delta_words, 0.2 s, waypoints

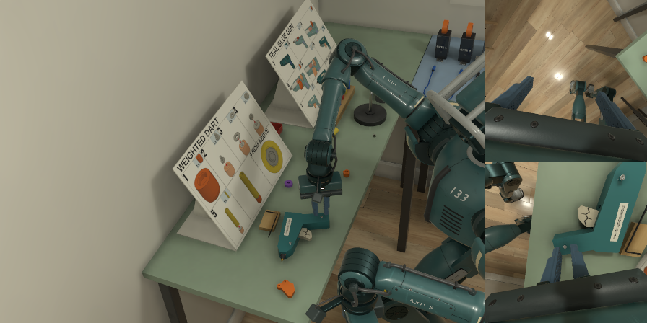R 92 1192 1143, 0 100 0, -100 0 -6, 18. L 113 1025 636, 0 100 0, -13 0 99, 110. Base. Camera 2068, -7 65 75, 99 10 0

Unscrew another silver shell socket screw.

R right 2 down 11 near 1 cw 3 L right 0 B500500500
